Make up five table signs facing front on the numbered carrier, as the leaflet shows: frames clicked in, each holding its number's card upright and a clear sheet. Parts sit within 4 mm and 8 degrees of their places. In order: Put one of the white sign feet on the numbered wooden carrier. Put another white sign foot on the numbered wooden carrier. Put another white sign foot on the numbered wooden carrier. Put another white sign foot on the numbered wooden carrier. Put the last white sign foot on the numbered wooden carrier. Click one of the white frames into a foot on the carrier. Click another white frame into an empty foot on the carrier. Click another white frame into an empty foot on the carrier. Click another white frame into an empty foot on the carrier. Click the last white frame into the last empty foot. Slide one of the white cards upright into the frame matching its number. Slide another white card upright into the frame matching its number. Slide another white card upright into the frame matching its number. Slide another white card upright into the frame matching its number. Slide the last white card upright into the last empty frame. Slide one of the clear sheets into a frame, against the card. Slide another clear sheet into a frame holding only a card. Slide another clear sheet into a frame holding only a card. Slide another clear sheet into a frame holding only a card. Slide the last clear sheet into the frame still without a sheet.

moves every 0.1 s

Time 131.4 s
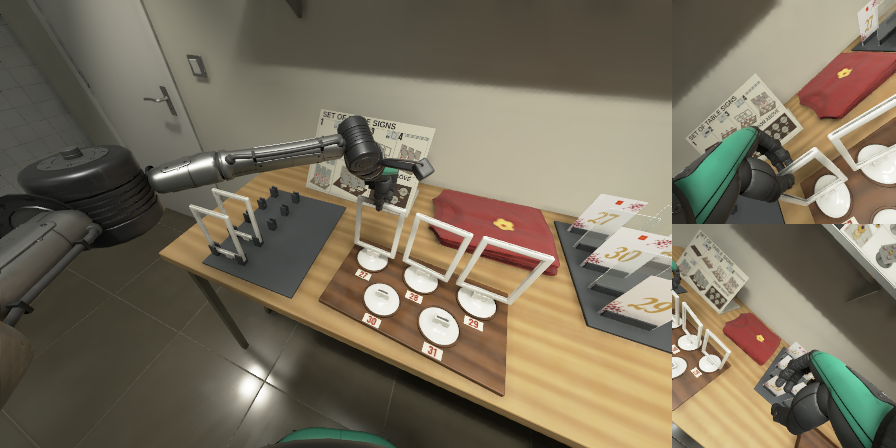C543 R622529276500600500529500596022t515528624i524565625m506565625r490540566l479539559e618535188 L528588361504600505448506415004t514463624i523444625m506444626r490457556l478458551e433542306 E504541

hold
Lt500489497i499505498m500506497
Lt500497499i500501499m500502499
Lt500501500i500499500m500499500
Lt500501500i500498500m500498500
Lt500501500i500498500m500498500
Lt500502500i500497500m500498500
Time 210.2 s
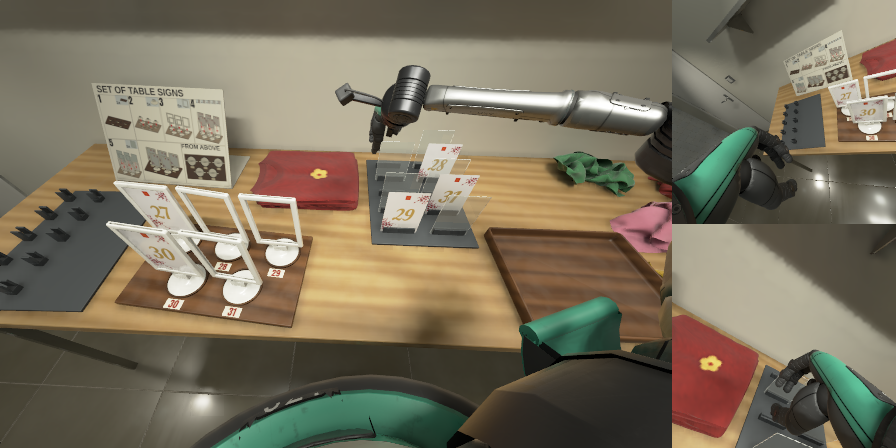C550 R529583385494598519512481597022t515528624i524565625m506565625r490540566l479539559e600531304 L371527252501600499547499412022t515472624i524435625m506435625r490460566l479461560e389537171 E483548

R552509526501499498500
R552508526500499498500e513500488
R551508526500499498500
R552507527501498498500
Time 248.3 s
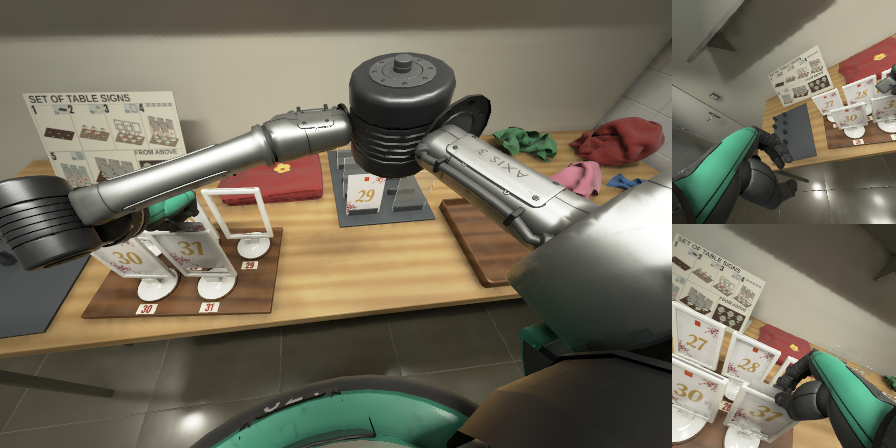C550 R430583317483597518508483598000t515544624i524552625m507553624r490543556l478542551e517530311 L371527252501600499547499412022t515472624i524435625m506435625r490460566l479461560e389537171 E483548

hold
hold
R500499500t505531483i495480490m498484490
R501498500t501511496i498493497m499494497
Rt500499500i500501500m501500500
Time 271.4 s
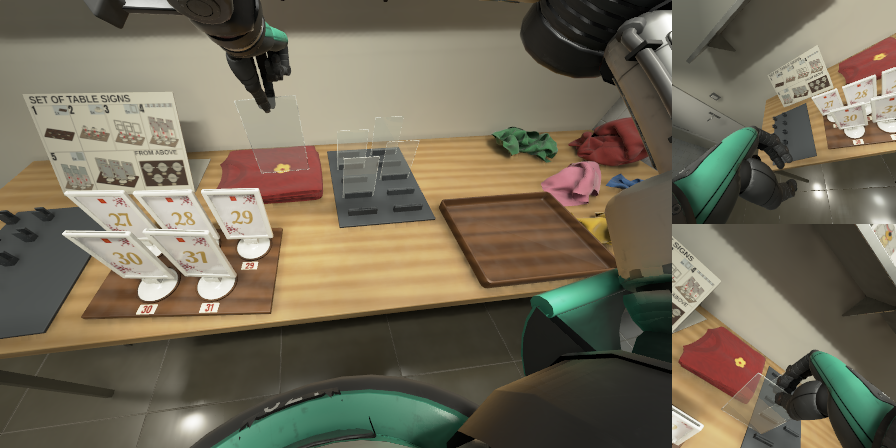C550 R469545353508597521492480598000t515544624i524553625m507553625r489543556l478542551e554506315 L371527252500600499547499412022t515472624i524435625m506435625r490460566l479461560e389538171 E483548

R450486484501501498500
R450489484
R453491485500500499500
R463497489
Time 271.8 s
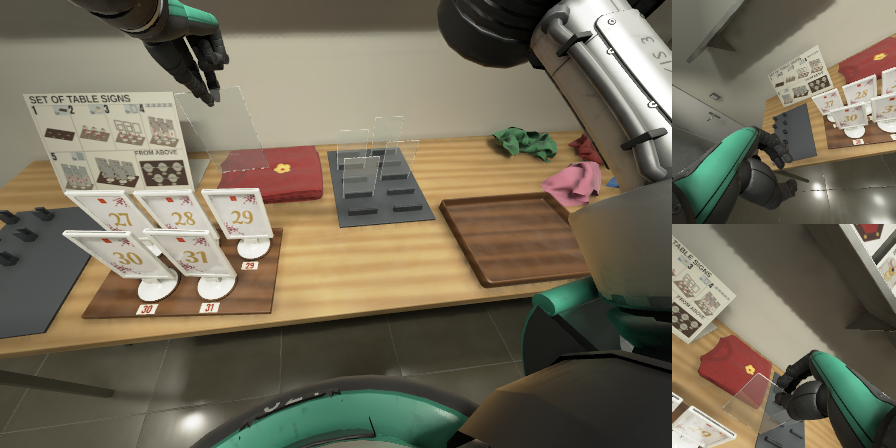C550 R449540347511597521493480598000t515544624i524553625m507553625r489543556l478542551e532503310 L371527252500600499547499412022t515472624i524435625m506435625r490460566l479461560e389538171 E483548

R476502493t506540474i494478488m497477484
R489503497
R497501499
hold
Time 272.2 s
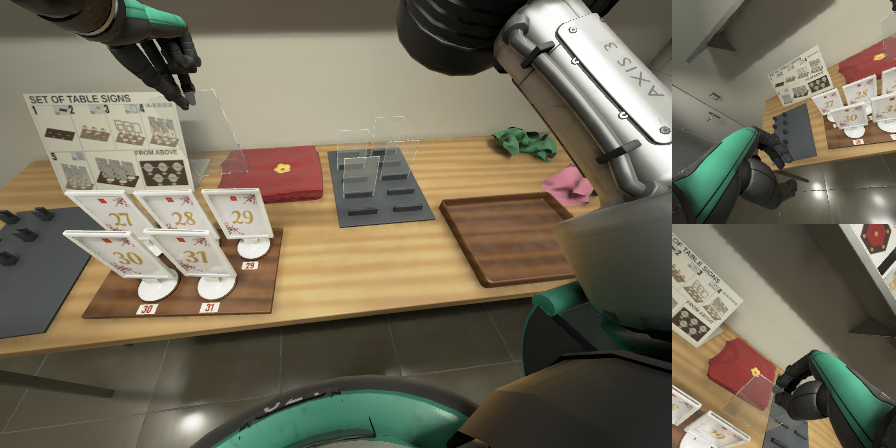C550 R443541345511597521493480598000t515544624i525553625m507553625r489543556l478542551e526504308 L371528252500600499547499412022t515472624i524435625m506435625r490460566l479461560e389538172 E483548

hold
hold
hold
hold
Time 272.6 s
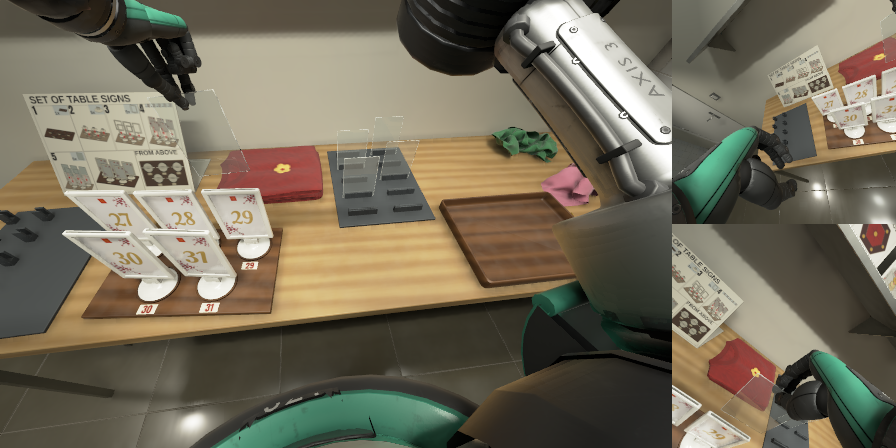C550 R443541345511597521492479598000t515544624i525553625m507553625r489543556l478542551e526504308 L371527252501600499547499412022t515472624i524435625m506435625r490460566l479461560e389538171 E483548

hold
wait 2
R501508497
R501515495
R501518497
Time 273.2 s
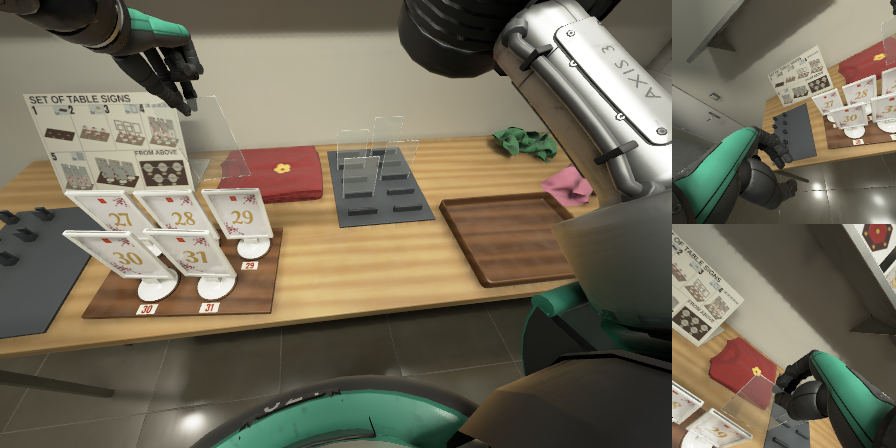C550 R443544344511597521492479598000t515544624i525553625m507553625r489543556l478542551e526504309 L371527252501600499547499412022t515472624i524435625m506435625r490460566l479461560e389538171 E483548

R501514501
R501508502
hold
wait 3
R500501500
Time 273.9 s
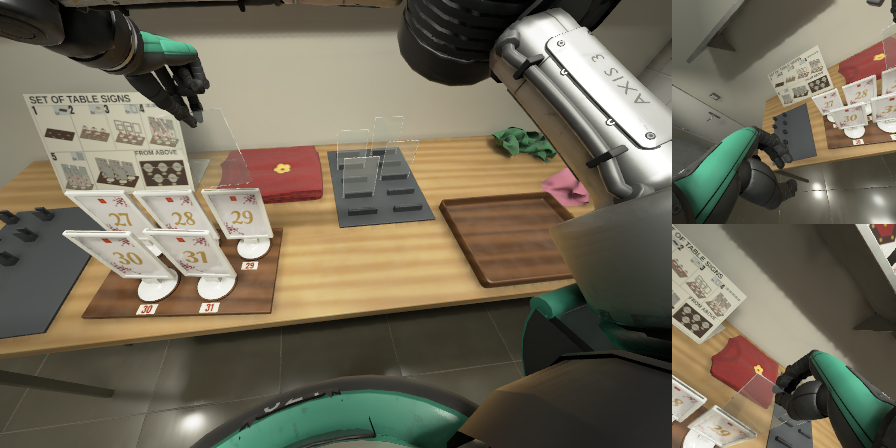C550 R443548344511597521492479598000t515544624i525553625m507553625r489543556l478542551e526506310 L371527252501600499547499412022t515472624i524435625m506435625r490460566l479461560e389538172 E483548

R499502500
R499504501
R499504501
R500505501m497476483
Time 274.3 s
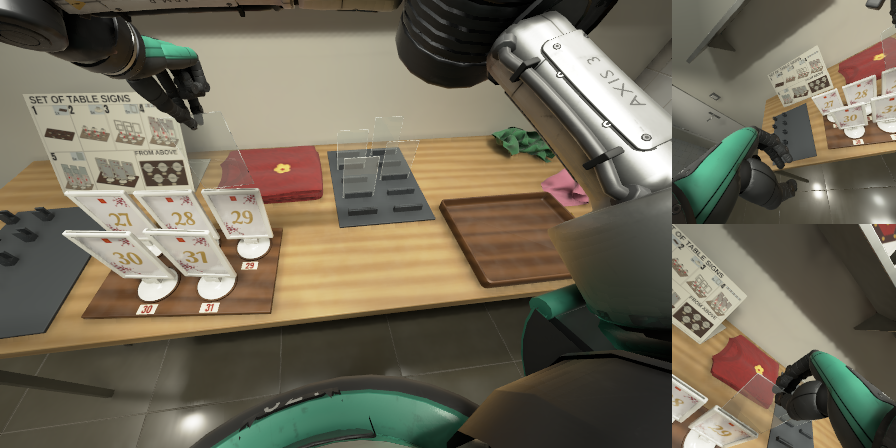C550 R443549345511597521492480598000t515544624i525553625m507553625r489543556l478542551e526507310 L371527252500600499547499412022t515472624i524435625m506435625r490460566l479461560e389538171 E483548

R500504501
R501503501
R500501501
hold
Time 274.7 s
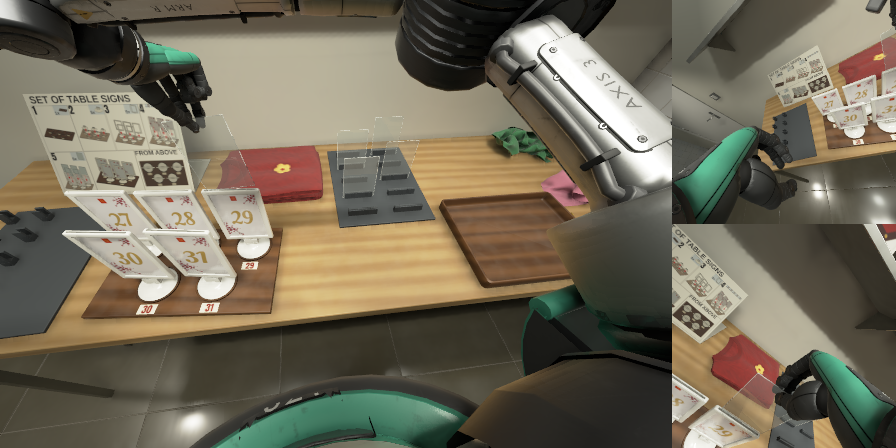C550 R443550345511597521493479598000t515544624i525553625m506553625r489543556l478542551e526507310 L371527252500600499547499412022t515472624i524435625m506435625r490460566l479461560e389538171 E483548

R500500500
hold
R500500502499500500500
R497500510495500499500
R494499519489501498500
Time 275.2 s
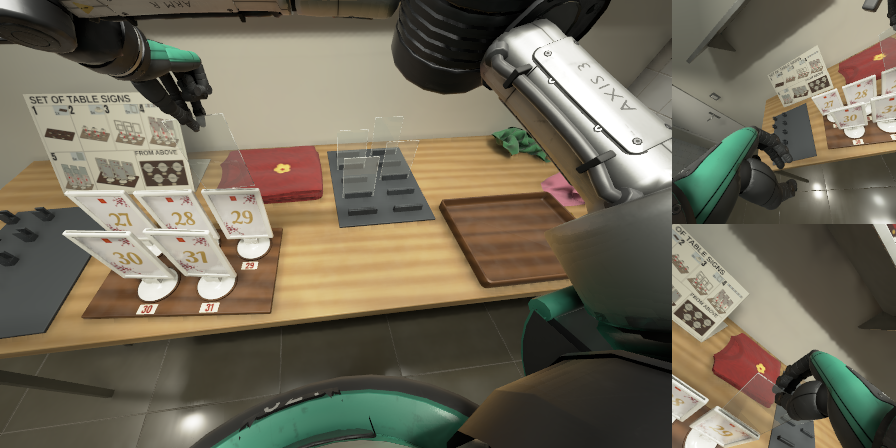C550 R442551347512598517492484598000t515544624i525553625m506553625r489543556l478542551e525508310 L371527252500600499547499412022t515472624i524435625m506435625r490460566l479461560e389538172 E483548

R495500525486500499500
R497501524486500499500
R499501516491500500500
R500500506
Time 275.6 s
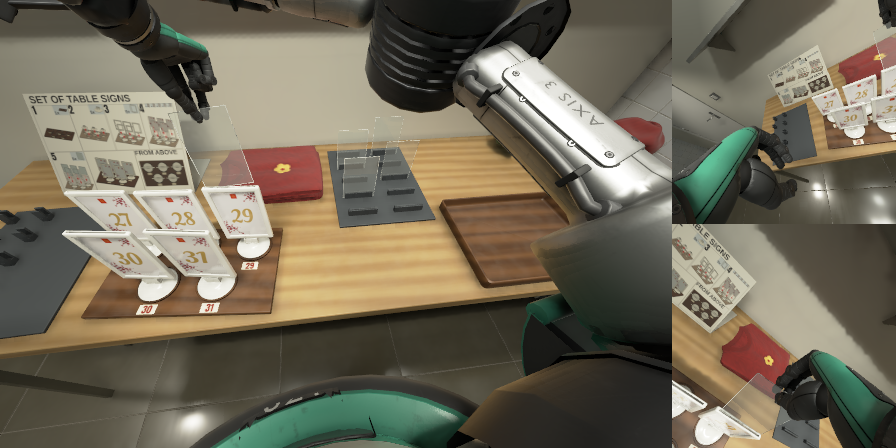C550 R441551354513599500493501600000t515544624i525553625m506553625r489543556l478542551e520511308 L371527252500600499547499412022t515472624i524435625m506435625r490460566l479461560e389538171 E483548

R501501500
R501503499
R500505499
R500505498502500500500
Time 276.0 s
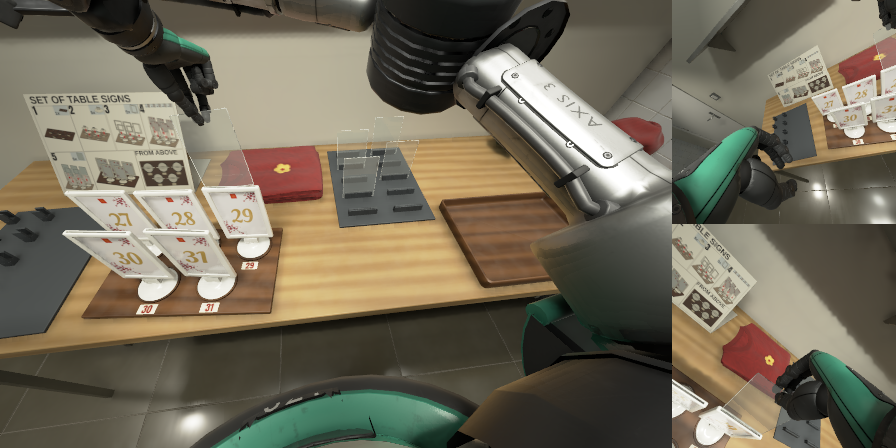C550 R441552354513599501493500600000t515544624i525553625m506553625r489543556l478542551e520511309 L371527252500600499547499412022t515472624i524435625m506435625r490460566l479461560e389538172 E483548

R501503489506500500500
R502501479511500501500e510498505
R503500473514500501500 Le501498498
R503500475514500502500
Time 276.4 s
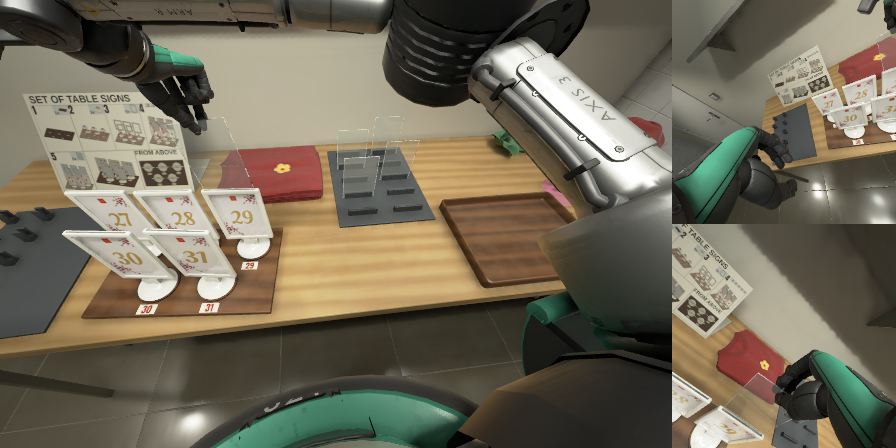C550 R442553347512598516493484599000t515544624i525553625m506553625r489543556l478542551e524511310 L371527252501600499547499412022t515472624i524435625m506435625r490460566l479461560e389538171 E483548

R502500484509500501500
hold
hold
hold
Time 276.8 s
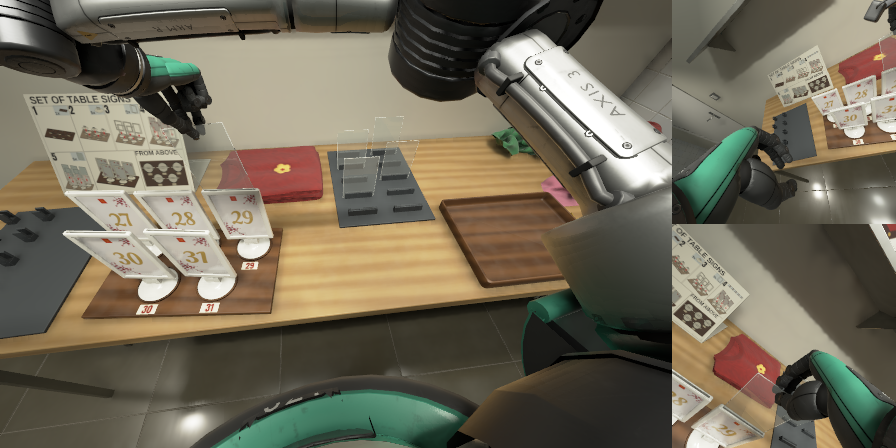C550 R442553344511597522493479598000t515544624i525553625m506553625r489543556l478542551e525509310 L371528252501600499547499412022t515472624i524435625m506435625r490460566l479461560e389538171 E483548

Rt506539475
hold
hold
hold
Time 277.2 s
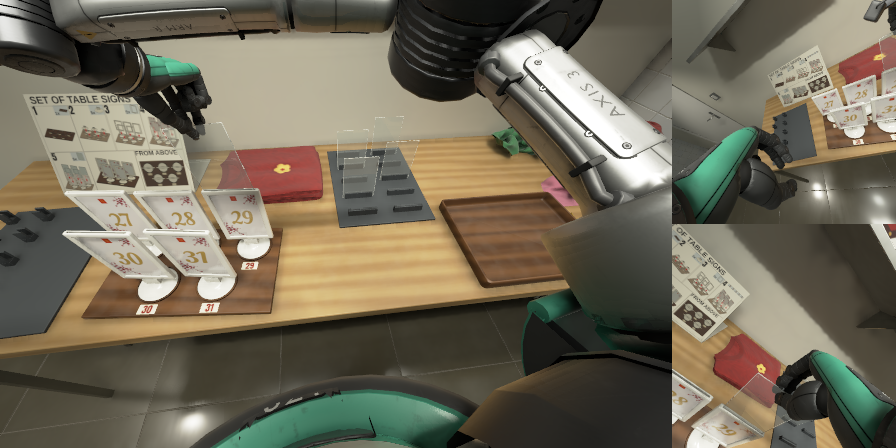C550 R442553344511597521493479598000t516544624i525553625m506553625r489543556l478542551e525509310 L371528252500600499547499412022t515472624i524435625m506435625r490460566l479461560e389538171 E483548

R505506500500500503500
R509512500499500506500
R512516501499500508500
R511516500500500508500
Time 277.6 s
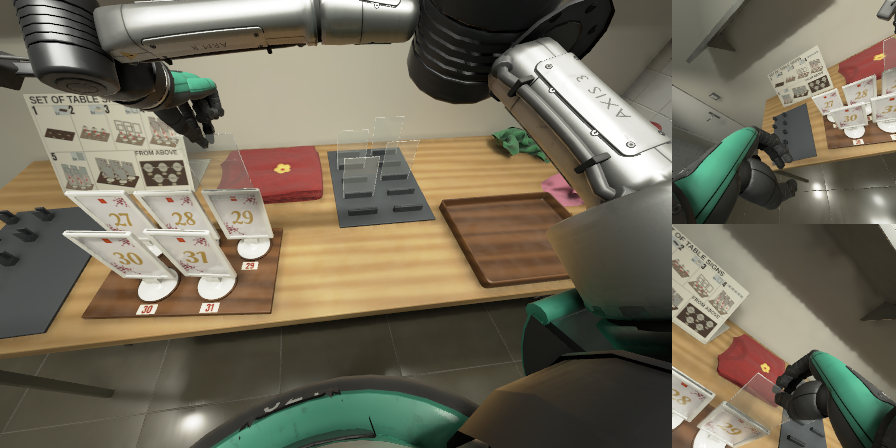C550 R445558344503598521494479598000t516544624i525553625m506553625r489543556l478542551e530511313 L371528252501600499547499412022t515472624i524435625m506435625r490460566l479461560e389538171 E483548

R508522500500500505500
R503529500
R500533501
R499534500500501500500
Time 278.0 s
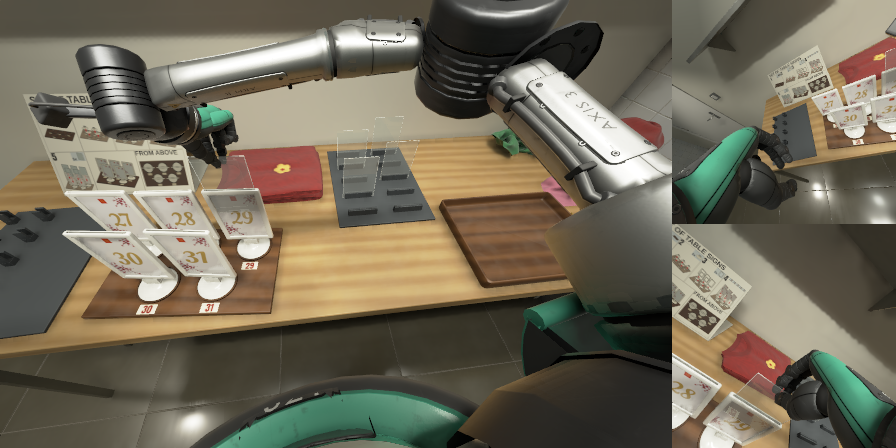C550 R446570345500598521495479598000t516544624i525553625m506553625r489543556l478542551e533516315 L371528252501600499547499412022t515472624i524435625m506435625r490460566l479461560e389538171 E483548

R499531500500503500500
R500527500500504500500
R500523500500504500500
R500519500500504500500
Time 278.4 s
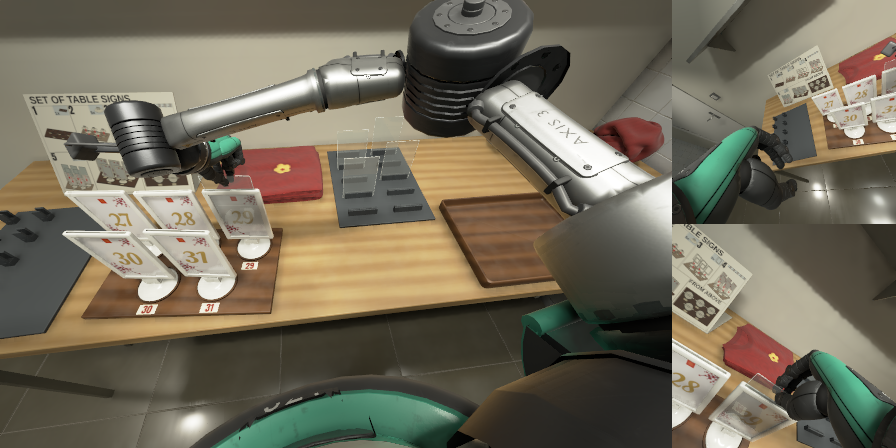C550 R446580344501598521500479598000t516544624i525553625m506553625r489543556l478542551e530521316 L371528252500600499547499412022t515472624i524435625m506435625r490460566l479461560e389538171 E483548

R500512500
R500505500
hold
hold
hold
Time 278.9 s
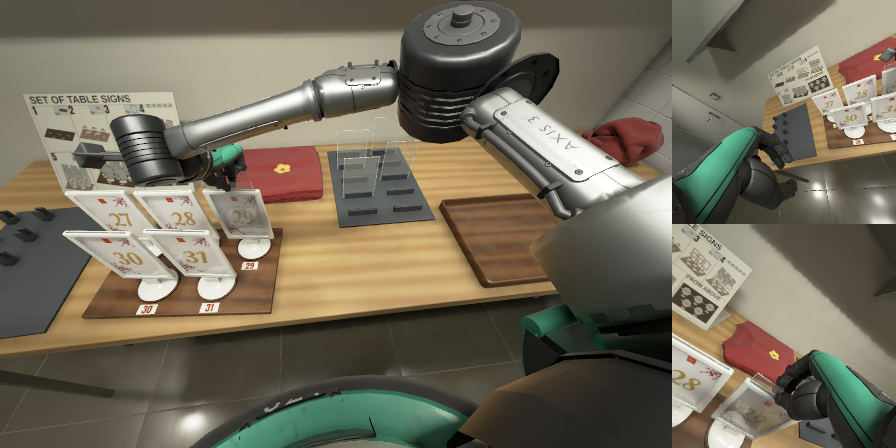C550 R446583344502598521501479598000t516544624i525553625m506553625r489543556l478542551e529523315 L371528252500600499547499412022t515472624i524435625m506435625r490460566l479461560e389538171 E483548

Rt503522490i496489495m499487492
R501498500t500499500i500499500m500499500
Ri501501500m501501500
Rt501499500i501502500m503502500
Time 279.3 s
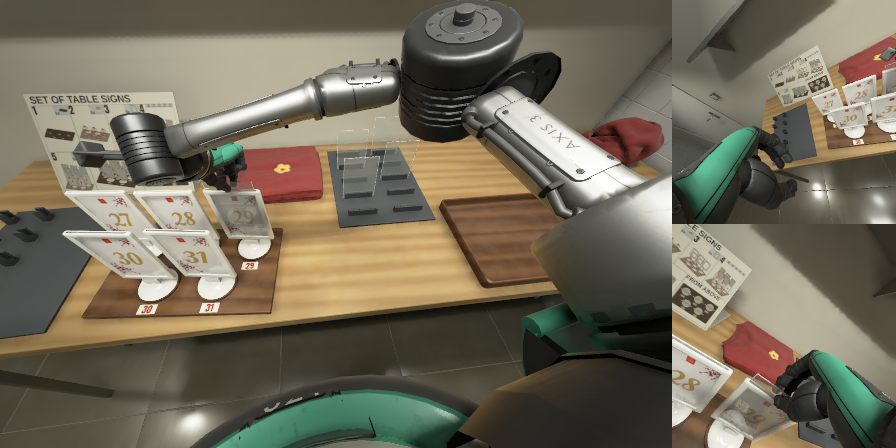C550 R446582344502598521501479598000t515541624i525554626m506554625r489543556l478542551e529522315 L371528252501600499547499412022t515472624i524435625m506435625r490460566l479461560e389538171 E483548

Rt500500499i500502499m501502499
Rt500499499i500502499m501502499
Rt500491500i500508500m500508500r500500503l500499503
Rt500487500i499511500m500511500r500499504
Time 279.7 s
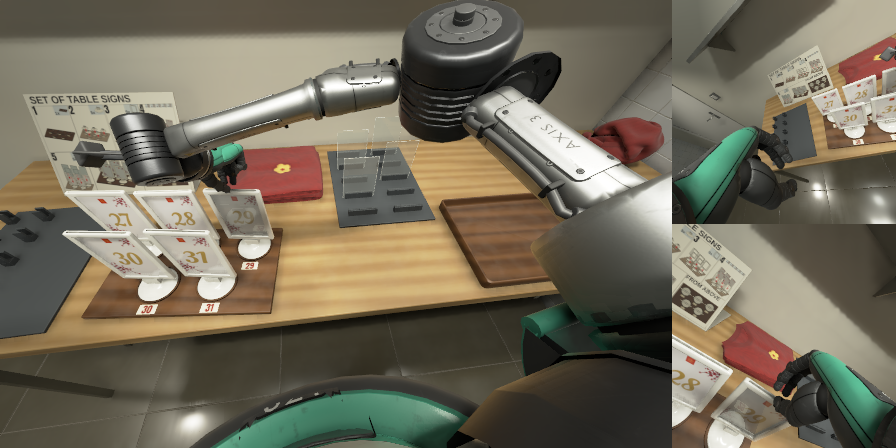C550 R446582345502598521501479598009t516536624i525560625m507560625r490542558l478541552e529522315 L371528252501600499547499412022t515472624i524435625m506435625r490460566l479461560e389538171 E483548

Ri499507501m500507501r500498507l501498506
Rt499495500l501499503
R502493501r500501503l500500503
R504481503t500500501r500500502l500500502
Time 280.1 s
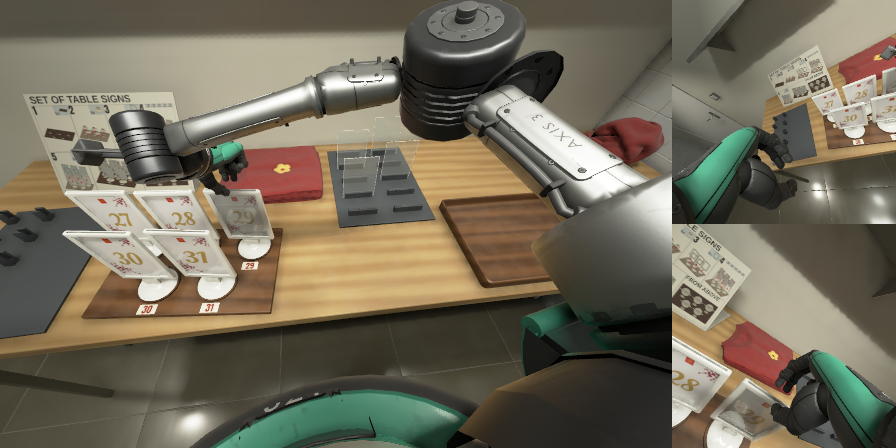C550 R447581345502598521501479598022t515528624i524565626m507565626r490541563l478540557e529522315 L371528252501600499547499412022t515472624i524435625m506435625r490460566l479461560e389538171 E483548

R516478511500500501500r500500502
R532489521500499502500l501500501e536496509
R545501531500498502500r500499501l501500501e549502511
R550508534499498502500
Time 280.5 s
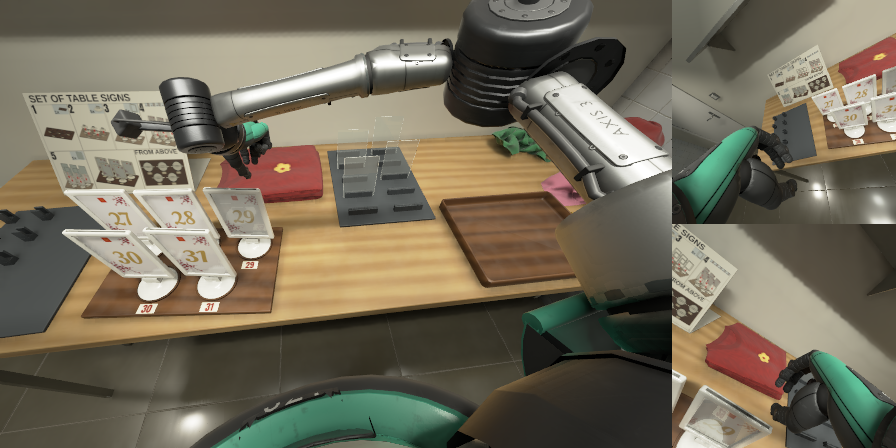C550 R459577354499598521500479598022t515528625i524565626m507565626r490540565l479540559e542520318 L371527252501600499547499412022t515472624i524435625m506435625r490460566l479461560e389538171 E483548

R550508534499498503500
R549509533500498503500
R548508532500498502500
R548508532500499502500
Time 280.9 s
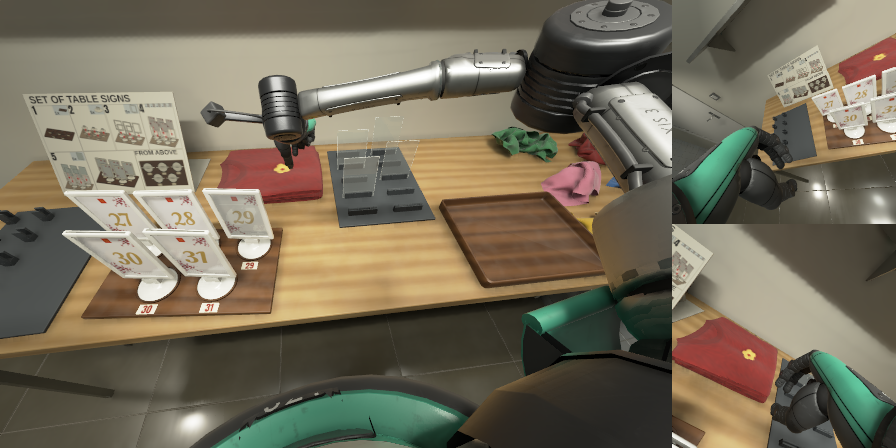C550 R479581367495598520498480598021t515528625i524565626m507565626r490540566l479540559e563522319 L371527252501600499547499412022t515472624i524435625m506435625r490460566l479461560e389538171 E483548

R548508533500499502500
R548509534500498502500
R549509534500498503500
R549509533500499503500
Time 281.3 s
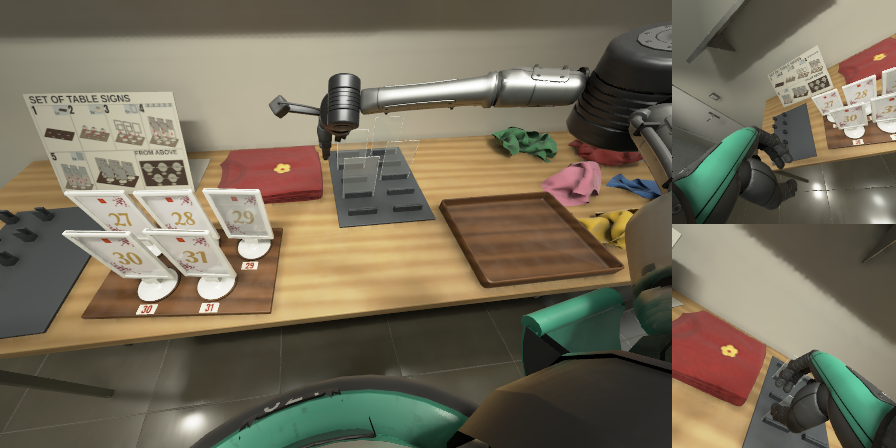C550 R498584380491598520497480598021t515528625i524565626m507565626r490540566l479540559e580525315 L371527252501600499547499412022t515472624i524435625m506435625r490460566l479461560e389538171 E483548

R549509532500499502500
R548508533500498502500
R548508533500498503500
R548508533
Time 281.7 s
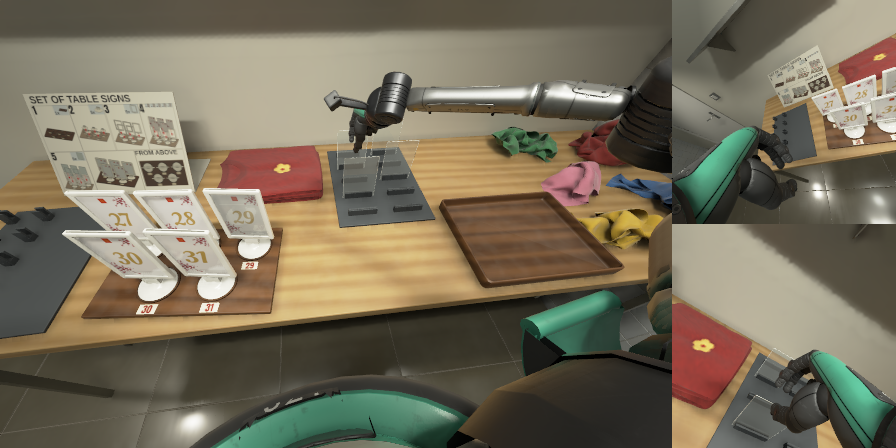C550 R517588393487597519495481598021t515528625i524565626m507565626r490540566l479540559e591528310 L371527252501600499547499412022t515472624i524435625m506435625r490460566l479461560e389538171 E483548

R548509533500499502500e514502491
R548508533500498503500
R549507533500498503500
R549509532500499502500
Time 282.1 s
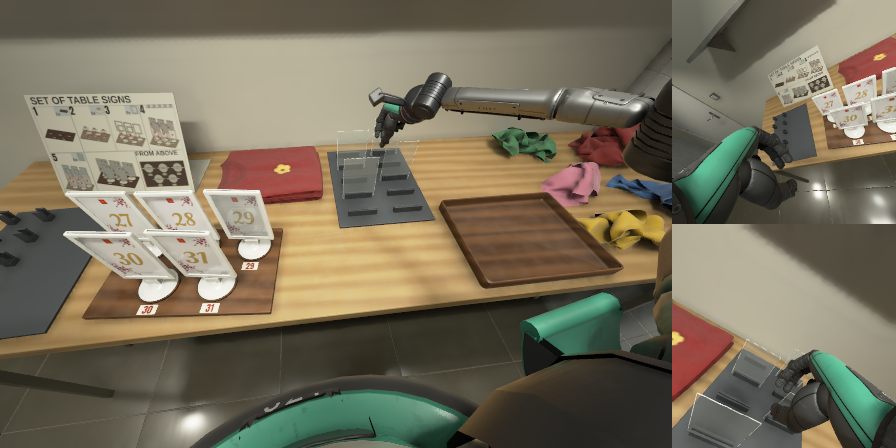C549 R537592407484597518493481598021t515528625i524565626m507565626r490540566l479540559e595530307 L371528252500600499547499412022t515472624i524435625m506435625r490460566l479461560e389538171 E483548

R547508532501499502500
R543508530501498503500
R534506524
R523504515
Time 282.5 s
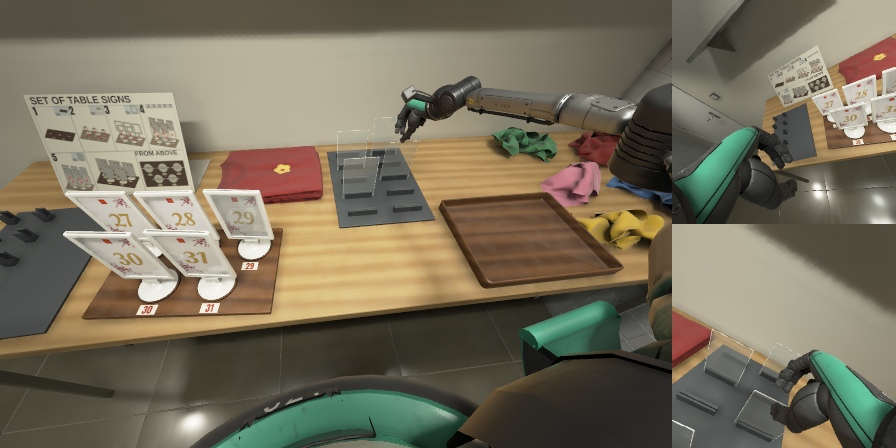C550 R552595417480596518492480598021t515528625i524565626m507565626r490540566l479540559e594533308 L371528252500600499547499412022t515472624i524435625m506435625r490460566l479461560e389538171 E483548

R512501508
hold
hold
hold
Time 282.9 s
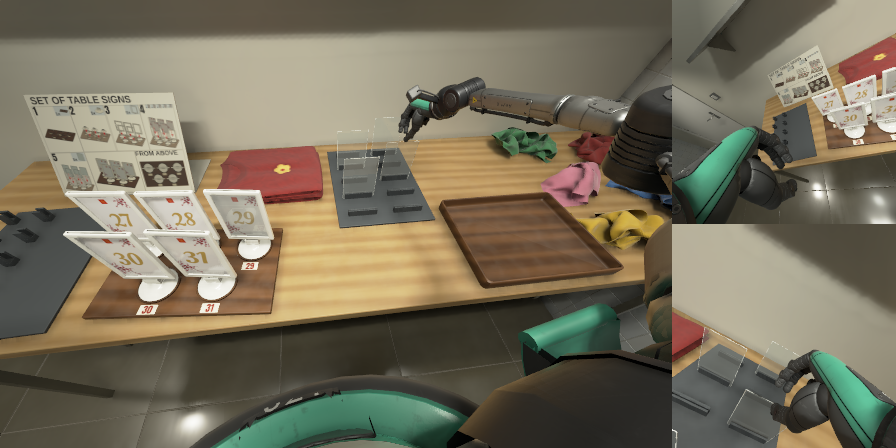C550 R554595419481596518492480598021t515528625i524565626m507565626r490540566l479540559e593534308 L371528252500600499547499412022t515472624i524435625m506435625r490460566l479461560e389538171 E483548

hold
hold
R500509500
R500518500499500500500t500504500i500496500m500497500
R500522500t500506500i500494500m500494500
